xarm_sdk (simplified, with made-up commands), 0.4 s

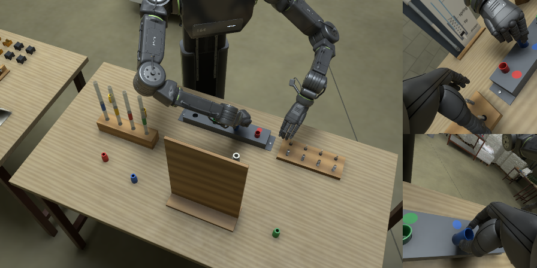R 392 29 70, -11 -5 -99, -43 90 0, 9, tips 12 24 104, 13 52 105, 5 38 53, -8 36 47, -18 35 43. L 472 204 112, 0 0 -100, -65 76 0, 81, tips 13 10 103, 18 -89 104, 3 -90 105, -11 -90 102, -24 -88 86. Base. Camera 1243 -299 1287, -56 12 -82, 21 98 0
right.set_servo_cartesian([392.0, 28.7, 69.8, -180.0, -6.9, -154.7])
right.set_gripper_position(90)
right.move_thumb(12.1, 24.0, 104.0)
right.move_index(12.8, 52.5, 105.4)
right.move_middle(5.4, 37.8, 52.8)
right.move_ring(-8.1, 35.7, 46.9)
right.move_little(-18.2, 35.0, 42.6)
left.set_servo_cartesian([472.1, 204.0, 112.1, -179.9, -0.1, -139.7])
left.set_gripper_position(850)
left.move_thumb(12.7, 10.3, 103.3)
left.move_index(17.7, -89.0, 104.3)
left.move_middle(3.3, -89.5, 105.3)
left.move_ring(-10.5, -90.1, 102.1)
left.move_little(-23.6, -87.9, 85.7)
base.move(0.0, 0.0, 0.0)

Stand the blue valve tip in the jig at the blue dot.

right.set_servo_cartesian([387.9, 26.8, 59.6, -180.8, -1.7, -154.6])
right.set_gripper_position(0)
right.move_thumb(12.8, 35.0, 101.0)
right.move_index(14.7, 41.4, 101.7)
right.move_middle(5.4, 37.8, 52.7)
right.move_ring(-8.2, 35.4, 47.2)
right.move_little(-17.6, 34.1, 43.2)
left.set_servo_cartesian([472.3, 204.1, 112.3, -179.9, -0.1, -139.7])
base.move(0.0, 0.1, 0.0)
